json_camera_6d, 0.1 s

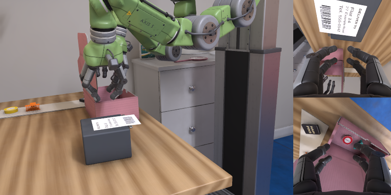R -140 -81 993, -22 97 8, 80 22 -56, 60, tips 18 -38 147, 18 38 147, -18 38 147, -18 -37 146. L -115 -14 712, -9 83 56, -92 15 -36, 26, tips 18 21 146, 18 -21 146, -18 -21 146, -18 21 146. Base. Camera 310, -5 -96 -27
{"right": {"position": [-0.140, -0.081, 0.993], "rotation": [0.565, 0.059, 0.823, 0.796, 0.224, -0.562], "gripper": 0.060, "thumb": [0.018, -0.038, 0.147], "index": [0.018, 0.038, 0.147], "middle": [-0.018, 0.038, 0.147], "ring": [-0.018, -0.037, 0.146]}, "left": {"position": [-0.115, -0.014, 0.712], "rotation": [0.376, 0.545, -0.749, -0.923, 0.145, -0.357], "gripper": 0.026, "thumb": [0.018, 0.021, 0.146], "index": [0.018, -0.021, 0.146], "middle": [-0.018, -0.021, 0.146], "ring": [-0.018, 0.021, 0.146]}, "base": [0.000, 0.000, 0.000]}

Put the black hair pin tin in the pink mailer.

{"right": {"position": [-0.138, -0.088, 1.010], "rotation": [0.425, 0.031, 0.905, 0.881, 0.213, -0.422], "gripper": 0.060, "thumb": [0.018, -0.039, 0.147], "index": [0.018, 0.038, 0.147], "middle": [-0.018, 0.037, 0.147], "ring": [-0.018, -0.037, 0.146]}, "left": {"position": [-0.115, -0.014, 0.712], "rotation": [0.376, 0.544, -0.750, -0.923, 0.145, -0.357], "gripper": 0.026, "thumb": [0.018, 0.021, 0.147], "index": [0.018, -0.021, 0.146], "middle": [-0.018, -0.021, 0.146], "ring": [-0.018, 0.021, 0.146]}, "base": [0.000, 0.000, 0.000]}
